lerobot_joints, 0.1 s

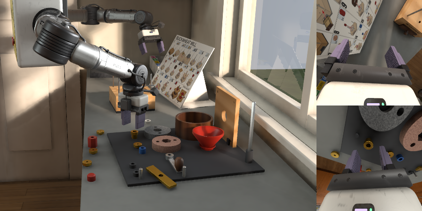R joints 70 101 -98 131 74 -67 0, 264 -470 71, 0 0 -100, 55 -84 0, 50. L joints 84 47 -85 100 98 -65 -24, 562 164 201, 12 -46 -88, -96 -26 0, 94. Torso joints 352. Base. Camera -142 -1784 563, 34 89 -30, 94 -35 2
{"right_j1.pos": 70.2, "right_j2.pos": 100.8, "right_j3.pos": -98.2, "right_j4.pos": 131.2, "right_j5.pos": 73.8, "right_j6.pos": -67.2, "right_j7.pos": 0.3, "right_grip.pos": 53, "left_j1.pos": 84.3, "left_j2.pos": 46.6, "left_j3.pos": -84.9, "left_j4.pos": 99.6, "left_j5.pos": 97.9, "left_j6.pos": -65.1, "left_j7.pos": -24.3, "left_grip.pos": 100, "t1.pos": 352.3, "forward.pos": 0.0, "left.pos": 0.0, "turn_left.pos": 0.0}

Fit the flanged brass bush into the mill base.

{"right_j1.pos": 69.7, "right_j2.pos": 100.3, "right_j3.pos": -98.8, "right_j4.pos": 130.8, "right_j5.pos": 73.1, "right_j6.pos": -66.3, "right_j7.pos": 0.7, "right_grip.pos": 53, "left_j1.pos": 84.3, "left_j2.pos": 46.6, "left_j3.pos": -84.9, "left_j4.pos": 99.6, "left_j5.pos": 97.9, "left_j6.pos": -65.2, "left_j7.pos": -24.4, "left_grip.pos": 100, "t1.pos": 352.3, "forward.pos": 0.0, "left.pos": 0.0, "turn_left.pos": 0.0}
